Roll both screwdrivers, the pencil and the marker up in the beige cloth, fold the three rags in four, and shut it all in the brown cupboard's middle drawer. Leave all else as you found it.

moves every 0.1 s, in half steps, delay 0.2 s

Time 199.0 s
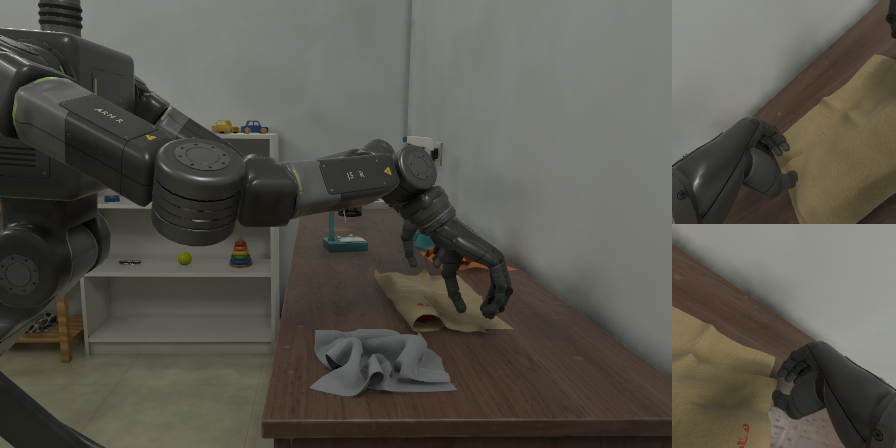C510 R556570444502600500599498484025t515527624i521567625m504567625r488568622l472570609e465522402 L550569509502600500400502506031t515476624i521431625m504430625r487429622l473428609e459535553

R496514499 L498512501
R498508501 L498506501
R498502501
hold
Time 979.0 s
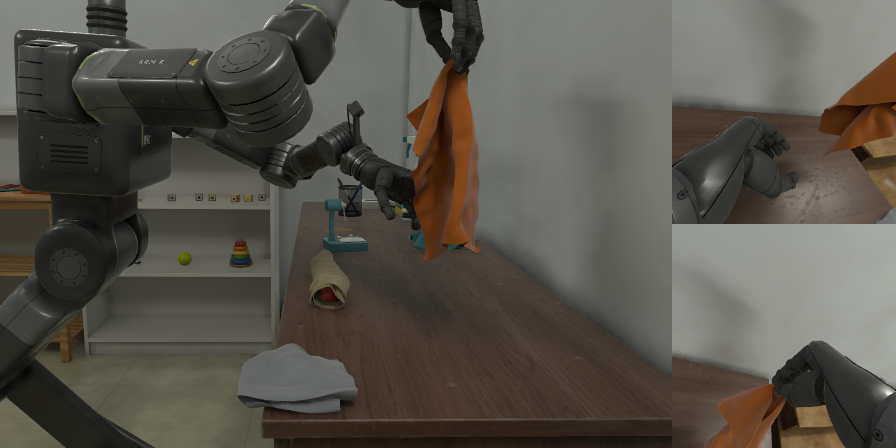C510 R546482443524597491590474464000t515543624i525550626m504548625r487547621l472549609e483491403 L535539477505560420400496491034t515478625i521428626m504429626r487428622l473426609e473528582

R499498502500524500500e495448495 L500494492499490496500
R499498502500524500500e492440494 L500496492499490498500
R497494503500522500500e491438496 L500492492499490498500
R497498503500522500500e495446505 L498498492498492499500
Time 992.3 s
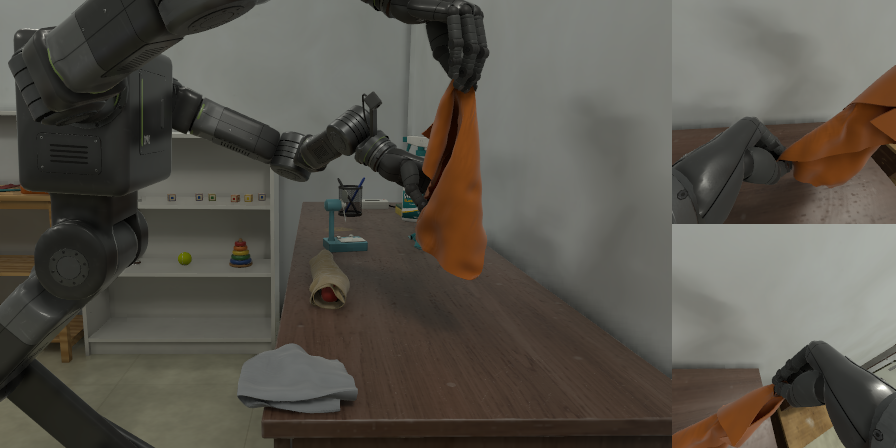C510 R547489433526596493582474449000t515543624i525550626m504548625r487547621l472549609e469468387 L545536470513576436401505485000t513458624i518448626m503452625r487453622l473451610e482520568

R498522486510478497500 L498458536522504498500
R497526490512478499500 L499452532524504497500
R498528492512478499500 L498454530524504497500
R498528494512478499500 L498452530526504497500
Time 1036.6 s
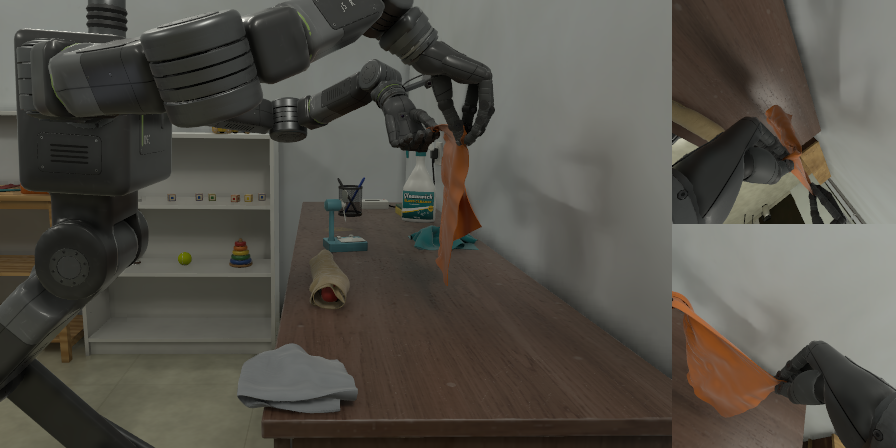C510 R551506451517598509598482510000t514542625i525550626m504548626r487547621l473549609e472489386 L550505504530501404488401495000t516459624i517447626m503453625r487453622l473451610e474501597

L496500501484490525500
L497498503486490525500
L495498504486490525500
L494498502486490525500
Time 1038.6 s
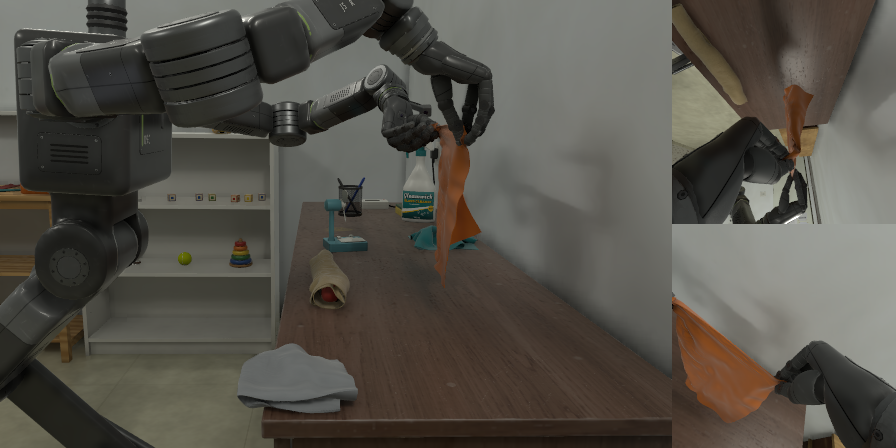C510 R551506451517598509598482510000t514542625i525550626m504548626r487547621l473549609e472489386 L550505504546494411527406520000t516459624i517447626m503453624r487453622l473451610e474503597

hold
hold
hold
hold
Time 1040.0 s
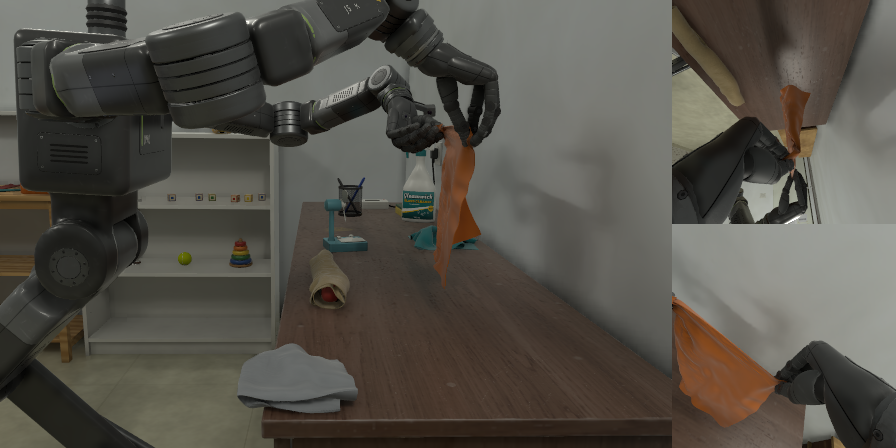C510 R556507451519598509597480510000t514542625i525550626m504548626r487547621l473549609e473490388 L554506504546495411526405519000t516459624i517447626m503453624r487453622l473451610e476503594

R555512503502500491500 L554508501505500495500
R555512503502500491500e517504522 L556508501505498495500
R555512503500500492500 L556508501504498493500
R553512504500500492500 L554512501505498495500
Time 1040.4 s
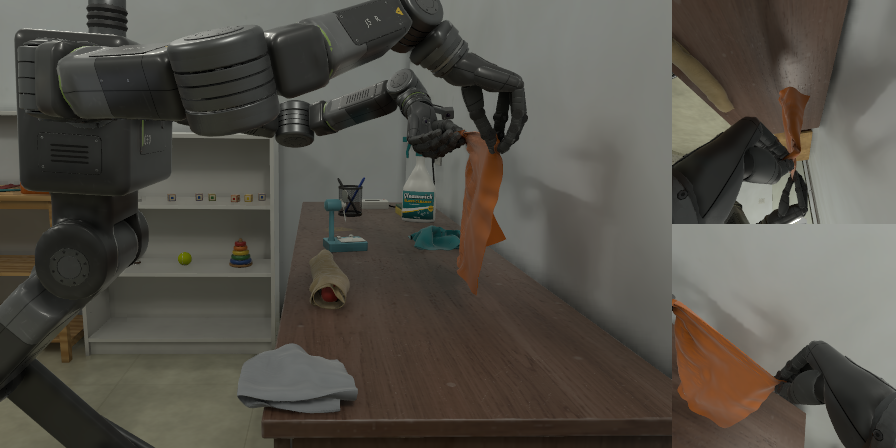C510 R568510452524597509596475509000t514542625i525550625m504548626r487547621l473549609e477492392 L566509504546495411522404517000t516459624i517447626m503453624r487453622l473451610e480503586

R551520504501500489500 L553518504
R549528503501500487500 L551524502
R546532501501500487500 L547530503
R542532501501500487500 L542532502
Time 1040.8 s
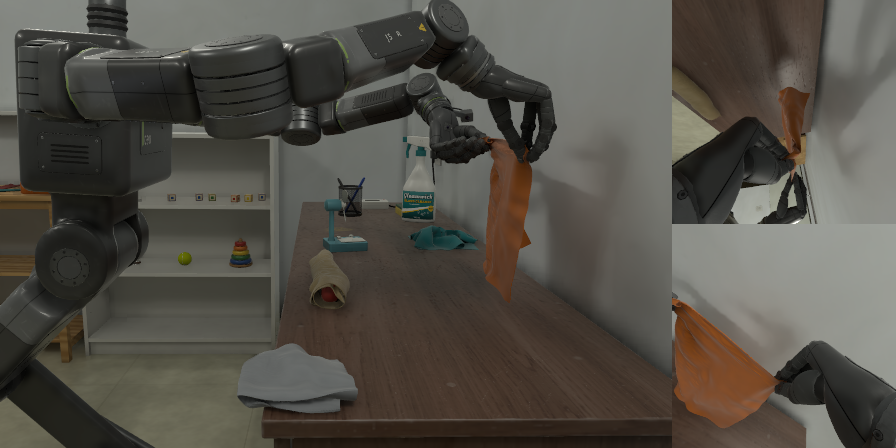C510 R577513452529595510595470509000t514542625i525550625m504548626r487547621l473549609e480494397 L576512505546496411521403515000t516459624i517447626m503453624r487453622l473451610e485501576

R531532499502500487500 L530534502
R513536501501500489500 L515534502
R488538501502500491500 L490534503
R467538501500500494500 L470534502
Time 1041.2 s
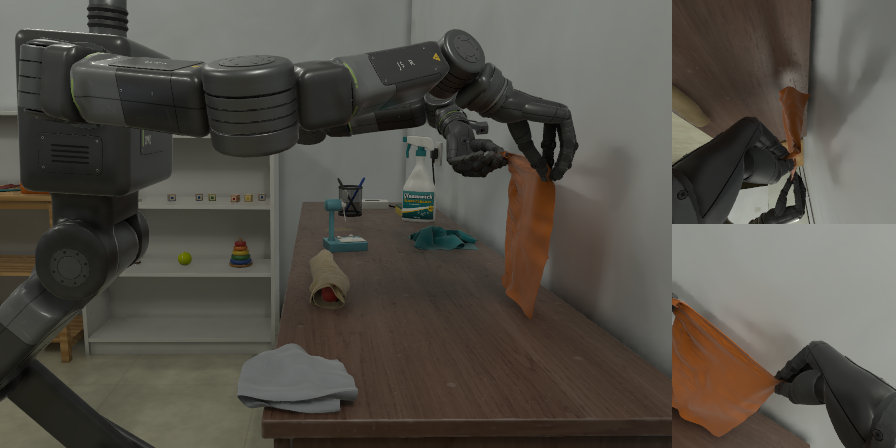C510 R584521452537593510592463509000t514542625i524549625m504548626r487547621l473549609e481499399 L583520505546496411521403515000t516459624i517447626m503453624r487453622l473451610e487500565

R456538500500500494500 L455538504500500500500e480542560
R454538501500500494500 L453536503
R454540501500500494500e473526470 L454538501
R456542500500500494500e471524473 L454536499
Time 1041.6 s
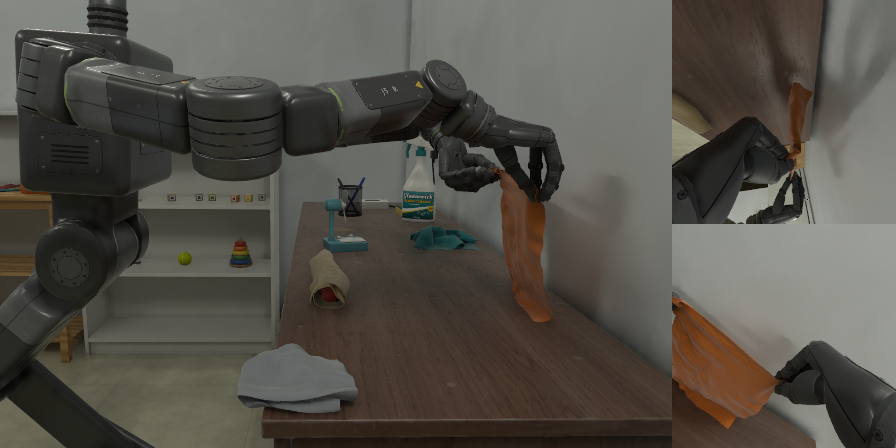C510 R576529452541591511590458509000t514542625i524549625m504548626r487547621l473549609e476505393 L575527505546496411520403515000t516459624i517447626m503453624r487453622l473451610e484508575

R456542498500500494500 L454536501501500498500
R454540499502500493500 L454530501504500493500
R452540499502500491500 L456528500506500492500
R452540499500500492500 L456526500506500492500
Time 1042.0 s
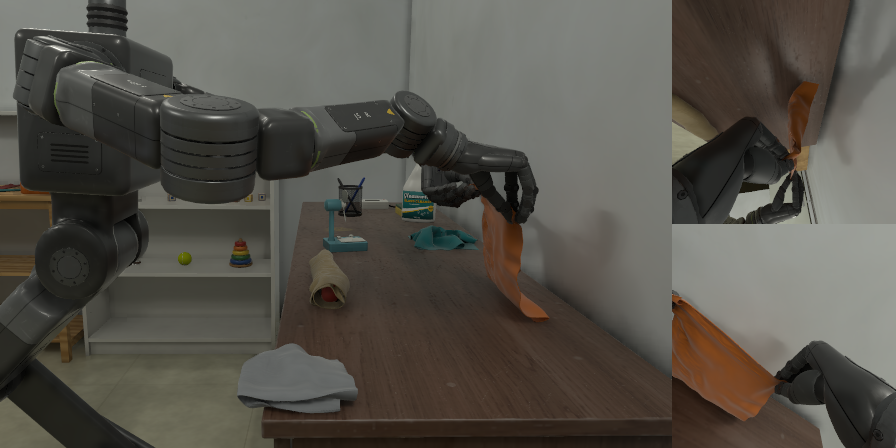C510 R568537452545589511588454509000t514542625i524549625m504548626r487547621l473549609e470510388 L567535504546496411518402513000t516459624i517447626m503453624r487453622l473451610e479514583

R454540499499500490500 L457528502507500490500
R454540501499500490500 L457528502507500490500
R454540501500500492500 L456528500507502490500
R454540499500500492500 L456526500505502490500
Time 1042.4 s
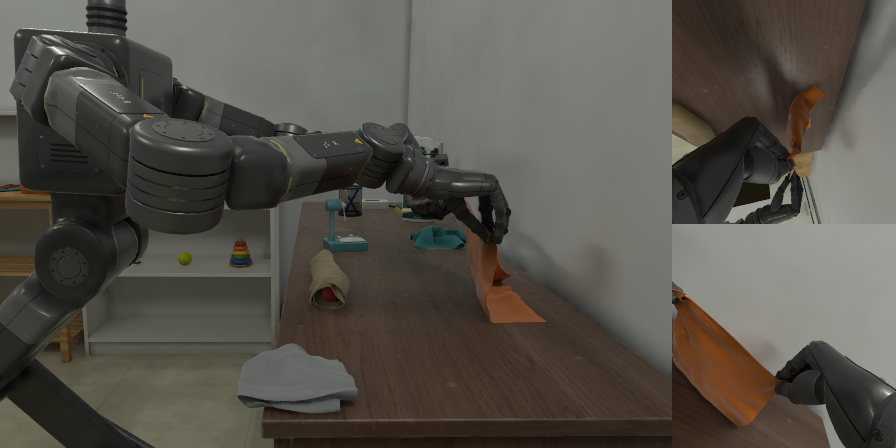C510 R561544452550586511586449509000t514542625i524549625m504548626r487547621l473549609e463517384 L560540504546497411512401509000t516459624i517447626m503453624r487453622l473451610e474517590

R454540499500500492500e466526485 L457528502506500492500
R452540499501500489500e467526487 L456528500508500491500
R452538499501502489500 L456526500508500491500
R452540499500502492500 L456526500506500492500e481502526
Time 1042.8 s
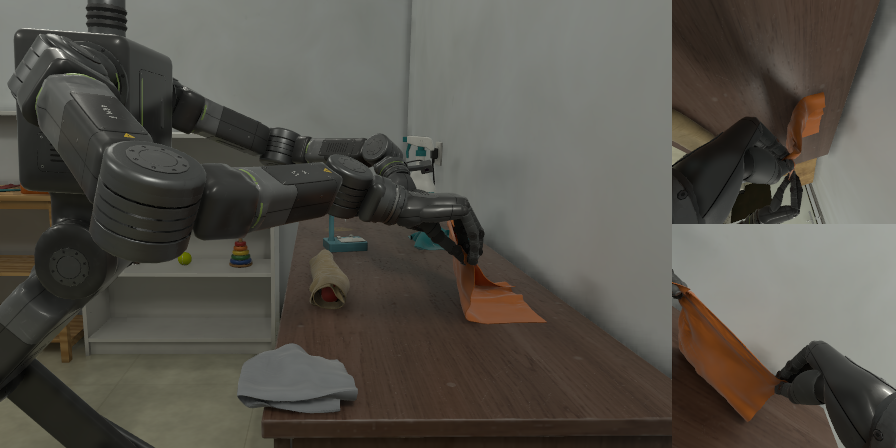C510 R552552451555583511582444508000t514542625i524549625m504548626r487547621l473549609e457522381 L552545504545499411507400505000t516459624i517447626m503453624r487453622l473451610e470520596

R452534499500500492500 L456522500503500495500
R448532500500500492500 L454522501501500498500
R446530501500500492500 L452520501
R446530499500502492500 L452520499
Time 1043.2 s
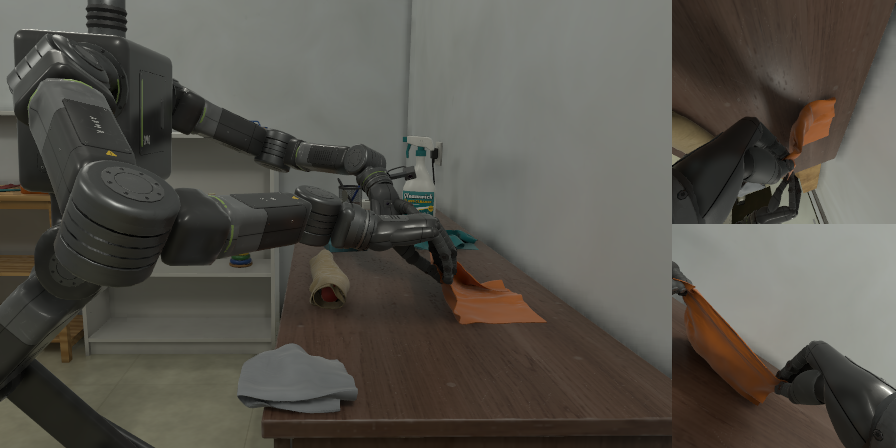C510 R542560451560579511579439508000t514542625i524549625m504548626r487547621l473549609e450527379 L542551503545500411503400502000t516459624i517447626m503453624r487453622l473451610e466520600

R446530499500500492500 L452520499
R448530500500500494500 L454520499
R452528501498500494500e471510494 L456518500
R458524499498500494500e478508496 L463514500
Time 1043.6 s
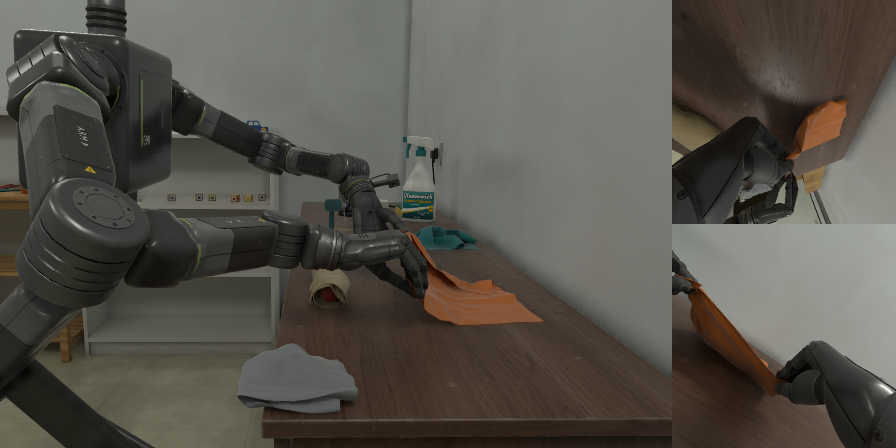C510 R532566451564576510576435507000t514542625i524549625m504548626r487547621l473549609e442532378 L534555503545499411503400502000t516459624i517447626m503453624r487453622l473451610e462522604

R468518499 L471510500
R479512500499500498500 L481508499
R490504501
hold
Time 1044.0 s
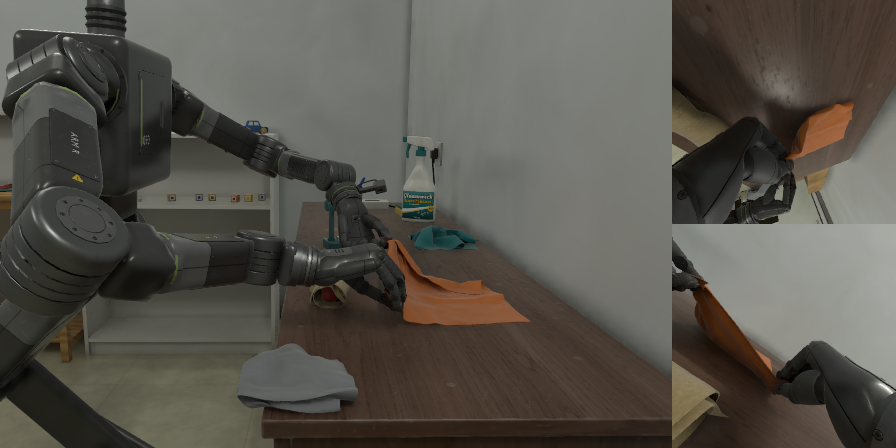C510 R527569451566575510574433508000t514542625i524549625m504548626r487547621l473549609e439533377 L529557502545499411503400502000t516459624i517447626m503453624r487453622l473451610e459524605

L499498502
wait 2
Rt502520492i496490496m501495497r500502501l499502500 Lt501482493i503515495m501501499r500498500l499499500
Rt502506497i497499499m500505499r500509501l499508501 Lt500495497i503504498m501493500r500492500l498492501
Rt501490499i498512500m500514500r500516501l498515501 Lt499510499i502490500m500485501r499482500l498484501
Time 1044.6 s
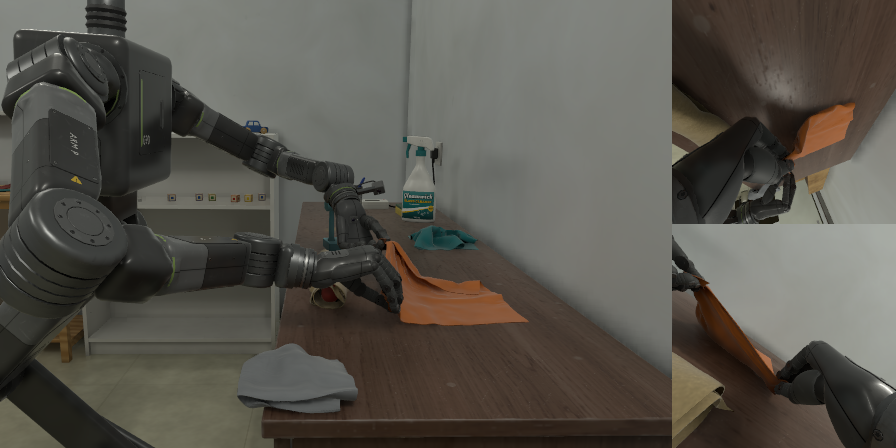C510 R526570451566575510574433508000t514542625i524550625m504548626r487547621l472549609e439533377 L528558502545500411503400502000t516459624i519447626m504452625r487453622l473451610e459524605

Rt501484499i498517500m500517500r500517500l500515500 Lt498515500i500486500m500487500r500481500l500484500
Rt501483499i499517498m500515499 Lt499517501i500482500m500484501r500487500l501490499
Rt500490500i499510499m500508500r500507500l501506499 Lt499509501i500492499m500491500l501494499
Rt500497500m500503500l501505499 Lt500503500i500499499m500495501l501496499
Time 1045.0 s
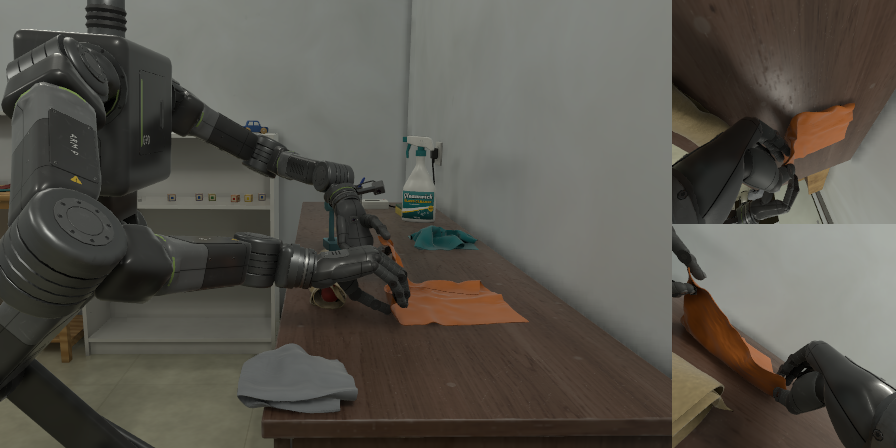C510 R527570451566575510574433508021t515529624i522565625m504565625r487565622l472565610e439533377 L529558503545500411503400502021t515471624i521434626m504437625r487434622l472434610e459524606

hold
Lt500499500m500501500
Ri500499500
hold
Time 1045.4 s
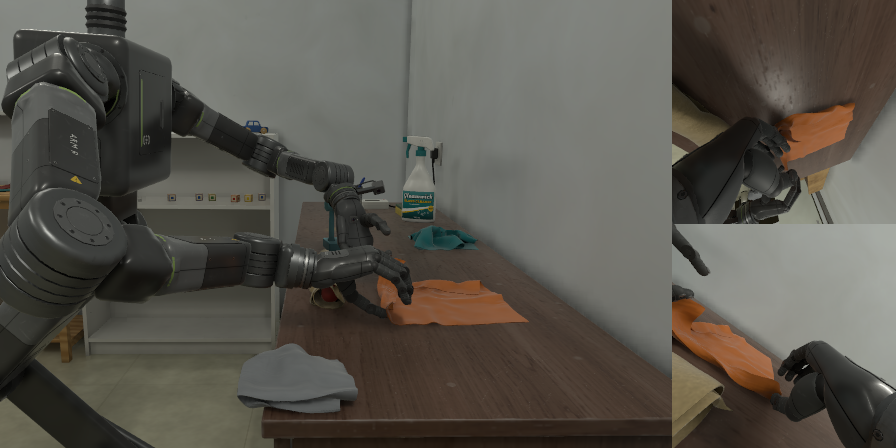C510 R526570451566575510574433508027t515526624i521568625m504568625r487568622l473570609e439533377 L528558503545500411503400502027t515474624i521432625m504432625r487433622l473430609e459524606

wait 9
R499498498
hold
hold
hold
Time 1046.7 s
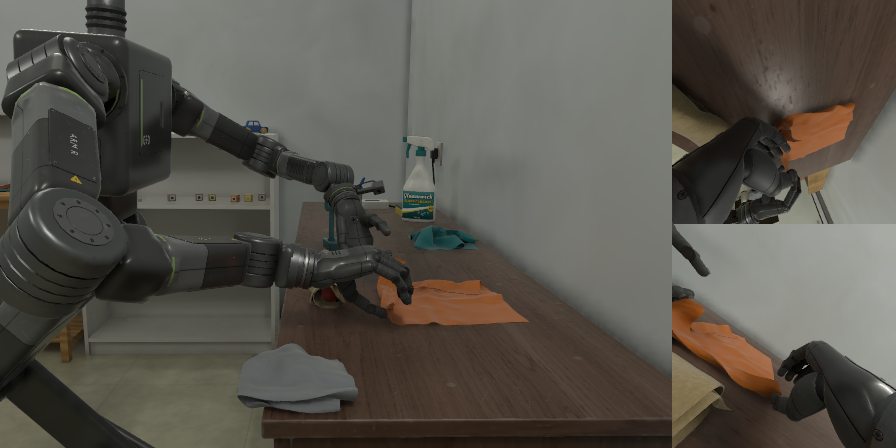C510 R527570451566575510574433508027t515526624i521567625m504568625r487568622l473570609e438533377 L528558502545500411503400502026t515474624i521433625m504433625r487433622l473430609e459524606

R498496501 L497496505
R496494499 L495496512
R491490498501502502500 L490494522
R488486495 L484494530e482484524
R486482494501500504500 L481490537
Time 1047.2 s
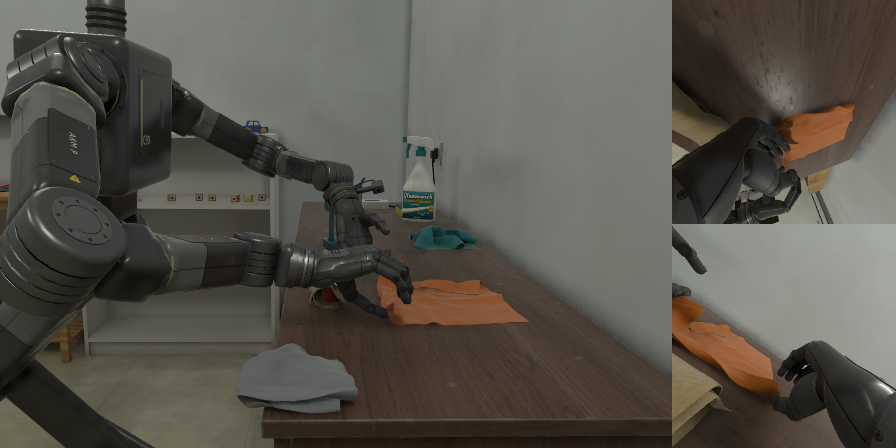C510 R526569451565575510575434507027t515526624i521567625m504568625r487568622l473570609e438533376 L527557505545500411503400502026t515474624i521433625m504433625r487433622l473430609e458523607

R488482493501500504500 L480488539499502498500
R492480494500500506500 L487486535504508493500
R499478496499500511500 L495482524511516487500
R506476498499500513500 L504476513515522481500
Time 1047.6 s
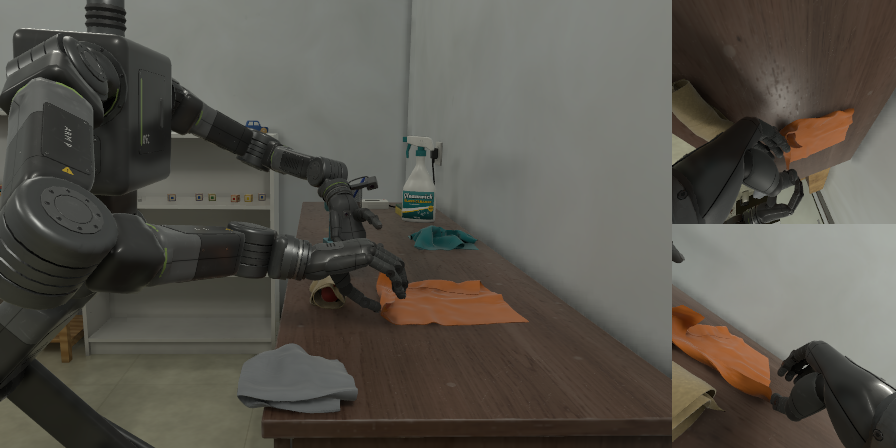C510 R524565449563577510577436507027t515526624i521567625m504568625r487568622l473570609e437530374 L524555512542500409500400500026t515474624i521433625m504433625r487433622l473430609e453520613

R508478498500500515500 L507476509517524479500
R508478500500500515500 L508474506519524478500
R508476500499500513500 L506474507519524478500
R510478499499500513500 L505472505518526476500
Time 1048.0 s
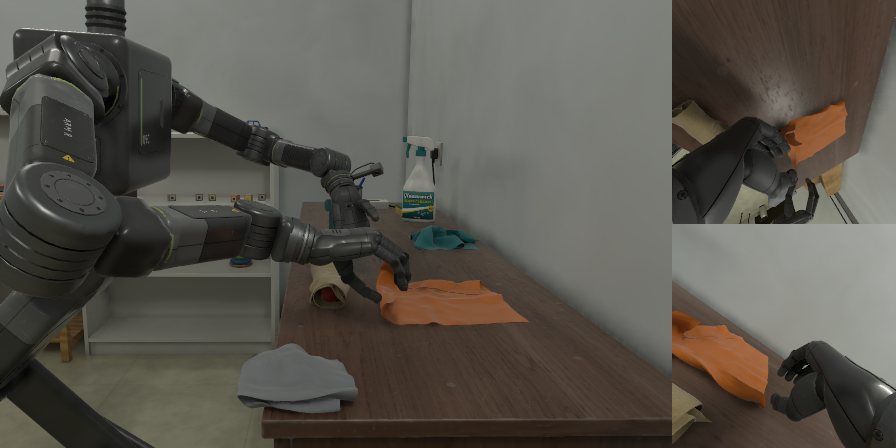C510 R525562449555583510583444507027t515526624i521567625m504568625r487568622l473570609e440526373 L525551514528506404485402489026t515474624i521433625m504433625r487433622l473430609e454516614

R510478499500500515500 L505474505518526476500
R510478499498502515500 L507472504518524476500
R508476500498500515500 L508474506519524478500
R508478500499500513500 L508474506519524478500
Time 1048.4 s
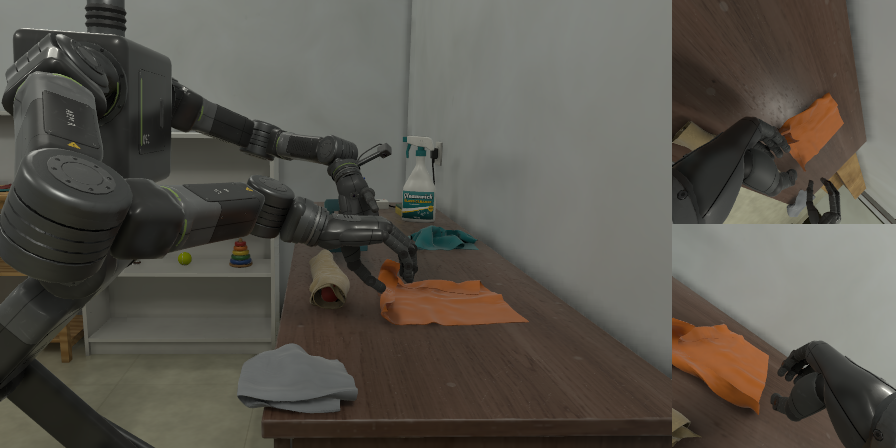C510 R527558449547588509587452507027t515526624i521567625m504568625r487568622l473570609e443523373 L526546514514515402468407482026t515474624i521433625m504433625r487433622l473430609e456513613

R508476500499500513500 L505474505519526478500
R508478500499500513500 L507474502519524478500
R508478500499500513500 L507476502521524477500
R511482501499500513500 L509480502523522479500
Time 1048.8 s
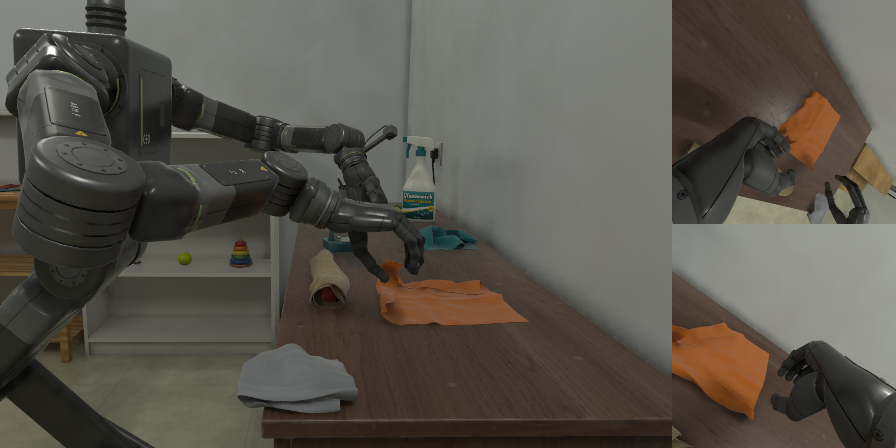C510 R528555449540591508591459507027t515526624i521567625m504568625r487568622l473570609e447519373 L527543515501525403453414478026t515474624i521433625m504433625r487433622l473430609e459510612

R511484501501500510500 L510486497524522481500
R511486501500500508500 L511490495526522480500e525474485
R509486502500500506500 L511490495526520480500
R509486502498500507500 L509490495526520480500
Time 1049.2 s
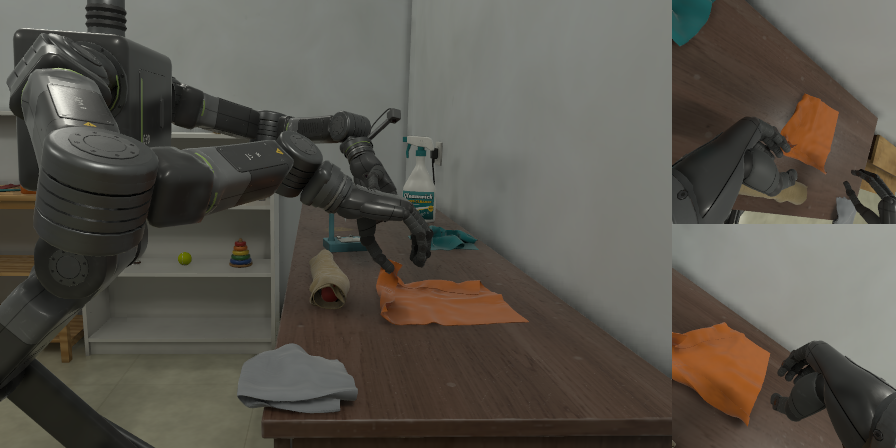C510 R531552449533594509594466507027t515526624i521567625m504568625r487568622l473570609e450517374 L529541515491542410437428473026t515474624i521433625m504433625r487432622l473430609e463506610

R509486502498500509500 L509490495526520480500
R509486502498500509500 L509490495528520482500
R511486501500500508500 L511490495528520482500
R511486501500500506500 L510492493527520480500
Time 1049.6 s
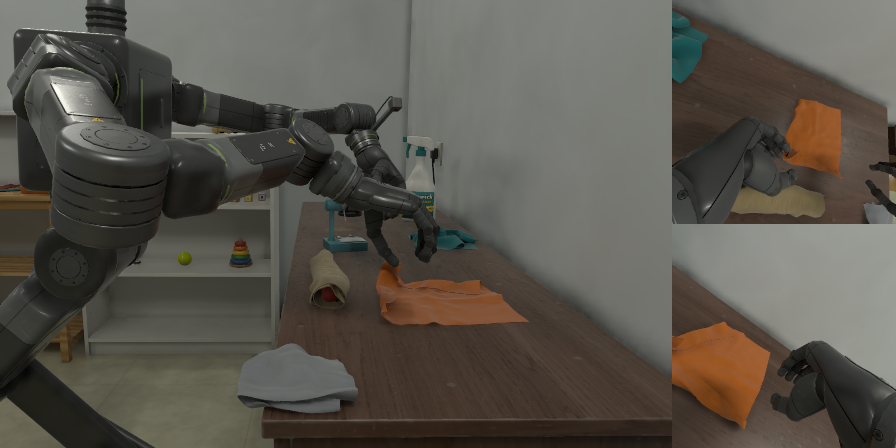C510 R532550449528596508596472508027t515526624i521567625m504568625r487568622l473570609e453516376 L531540515486559421425441470026t515474624i521433625m504433625r487432622l473430609e467502607

R511486501500500506500e519484507 L509492493526520480500
R509486504500500508500e519486507 L507490494526520480500
R509486502498500509500 L509490493526520482500
R509488504498500509500 L509490493526520480500
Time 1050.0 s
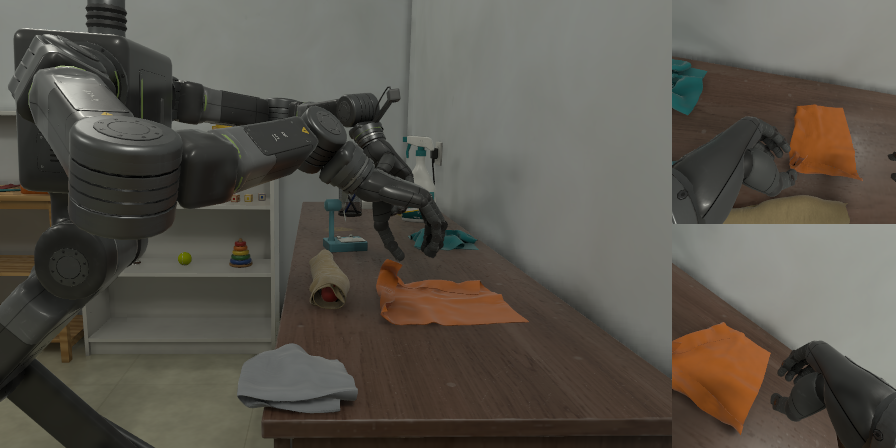C510 R534548449523597508597476507027t515526624i521567625m504568625r487568622l473570609e456514377 L533539514484572433415455472026t515474624i521433625m504433625r487432622l473430609e471499603

R511486501500500506500 L509492493526520480500
R511488501500500508500 L507492494526522480500
R509486502500500508500 L507492494528522482500
R509486504498500509500 L509492493528520482500
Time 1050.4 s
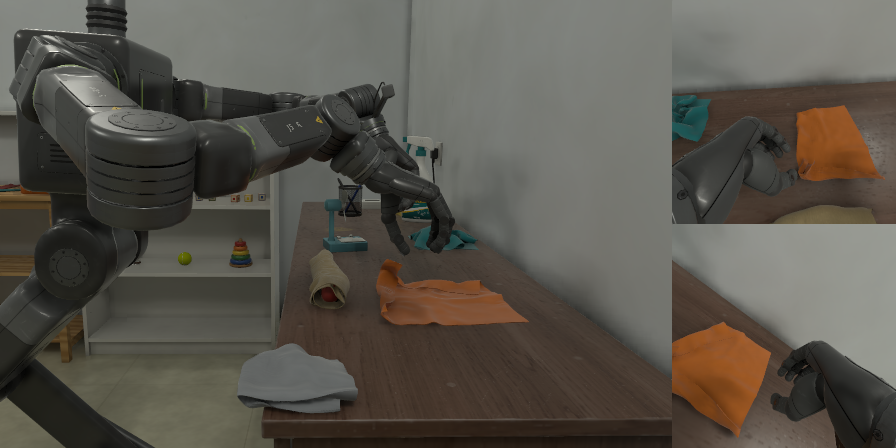C510 R537546449517598507598482508027t515526624i521567625m504568625r487568622l473570609e459512378 L535538513486586451406473479026t515474624i521433625m504433625r487432622l473430609e474495599

R509486504498500507500 L509494493526520480500
R511486501498500507500 L509492493526520480500e512478482
R509486504500500506500 L505494495526520480500e512476482
R509486502500500508500 L505492495526520480500
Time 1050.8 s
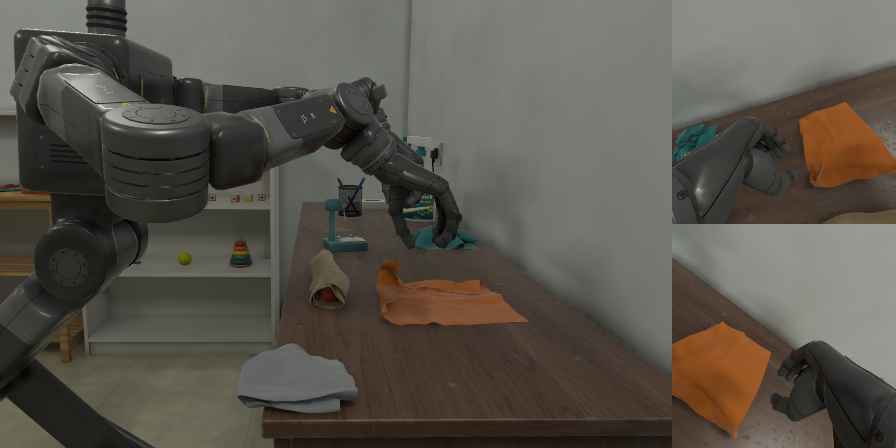C510 R539543450512599506599488508027t515526624i521567625m504568625r487568622l473570609e462511381 L537538512492595468401488489026t515474624i521433625m504433625r487432622l473430609e477492595

R509488502500500508500 L504494493526520480500
R509488502500500506500 L507492494524518483500
R507488504499500504500 L505496495521516486500
R505490503499500504500 L503496497516512489500
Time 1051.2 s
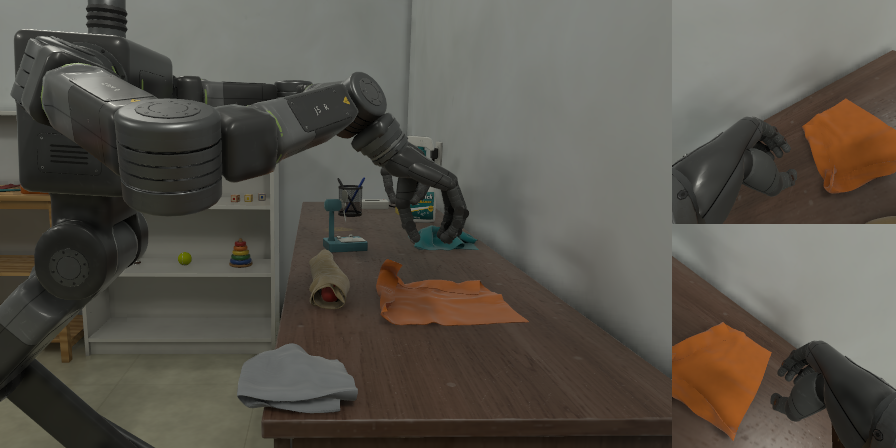C510 R540542450507600507599492508027t515526624i521567625m504568625r487568622l473570609e465510382 L539537512500599483400500499026t515474624i521433625m504433625r487432622l473430609e479488592

R502494501 L500496500510508493500
hold
L498498501
hold
